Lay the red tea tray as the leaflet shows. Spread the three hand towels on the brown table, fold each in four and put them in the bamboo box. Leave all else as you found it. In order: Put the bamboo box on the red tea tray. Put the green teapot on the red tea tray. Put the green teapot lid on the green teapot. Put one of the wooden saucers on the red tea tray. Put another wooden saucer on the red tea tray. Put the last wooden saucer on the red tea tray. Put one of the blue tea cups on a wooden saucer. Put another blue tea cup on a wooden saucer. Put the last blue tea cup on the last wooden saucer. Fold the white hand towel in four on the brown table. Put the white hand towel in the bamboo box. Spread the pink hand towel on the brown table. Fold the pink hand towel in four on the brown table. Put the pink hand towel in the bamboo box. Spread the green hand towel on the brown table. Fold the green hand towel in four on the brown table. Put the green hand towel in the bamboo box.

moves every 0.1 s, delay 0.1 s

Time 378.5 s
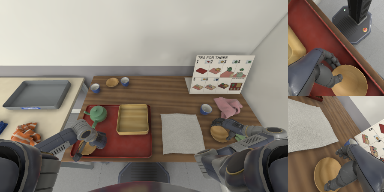C554 R619668305499600502443497582090t515494625i521600626m504599625r488600621l472598606e568629260 L427675286444583503418444507020t515471624i524436625m506435625r490460565l479461559e383594238 E500554

L502500499
L504500499e503505500
L507499499
L508498499
L506495499
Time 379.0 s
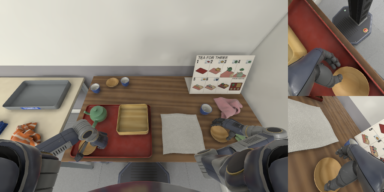C554 R619668305499600502443497582090t515494625i521600626m504599625r488600621l472598606e568629260 L429674286444583503418444507020t515471624i524436625m506435625r490460566l479461559e384596238 E500554

L504492499
L503490499
L502488499
L501488499
L501488499
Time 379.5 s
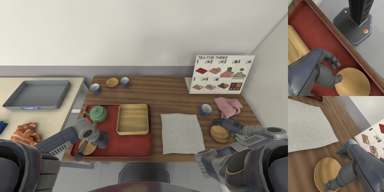C554 R619668305499600502443497582090t515494625i521600626m504599625r488600621l472598606e568629260 L431669285444583503418444507020t515471624i524436625m506435625r490460566l479461559e384595239 E500554

L501488499
L501488498
L501490499
L501492499
L500494499
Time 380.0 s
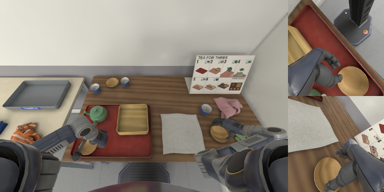C554 R619668305499600502443497582090t515494625i521600626m504599625r488600621l472598606e568629260 L432664285444583503418444507020t515471624i524436625m506435625r490460566l479461559e383594239 E500554

L500495499
hold
hold
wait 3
L500501499
hold
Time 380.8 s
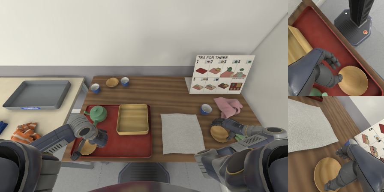C554 R619668305499600502443497582090t515494625i521600626m504599625r488600621l472598606e568629260 L432662285444583503418444507020t515471624i524436625m506435625r490460566l479461559e383593239 E500554

hold
hold
L501492500
L503484500
L504475500e500499505
L506468501e500500508
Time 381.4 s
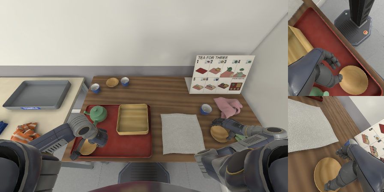C554 R619668305499600502443497582090t515494625i521600626m504599625r488600621l472598606e568629260 L433659285444583503418444507020t515471624i524436625m506435625r490460566l479461559e382593240 E500554

L507464503
L506464505
L505470509501496498500
L504479514503492496500
L502488519505489495500
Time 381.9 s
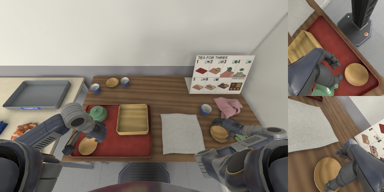C554 R619668305499600502443497582090t515494625i521600626m504599625r488600621l472598606e568629260 L436641288445584502417445505020t515471624i524436625m506435625r490460566l479461559e382593246 E500554

L501494522507487494500
L500498524507486494500
L500499525507487494500
L501498525507487494500
L501498525507487493500
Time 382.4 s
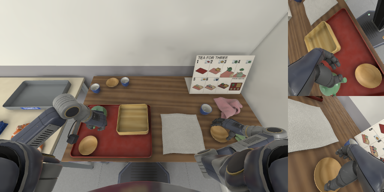C554 R619668305499600502443497582090t515494625i521600626m504599625r488600621l472598606e568629260 L437638301454589500413455479020t515471624i524436625m506435625r490460566l479461559e385597245 E500554

L500499525507487493500
L500499524508486494500
L500498524508486494500
L500498524507487494500
L501499524507487493500
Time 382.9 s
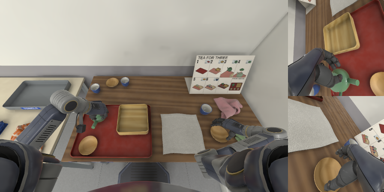C554 R619668305499600502443497582090t515494625i521600626m504599625r488600621l472598606e568629260 L438638315465594502418470452020t515471624i524436625m506435625r490460566l479461559e389603245 E500554

L501499524508487493500
L500498524508486494500
L500498524507486494500
L501499524507487493500
L501499524507487493500
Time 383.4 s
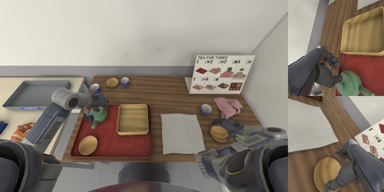C554 R619668305499600502443497582090t515494625i521600626m504599625r488600621l472598606e568629260 L438637329476597507431487429020t515471624i524436625m506435625r490460566l479461559e394609246 E500554

L501498524508487494500
L501499524508487494500
L501499523507487494500
L500499523507486493500
L500498524508486493500
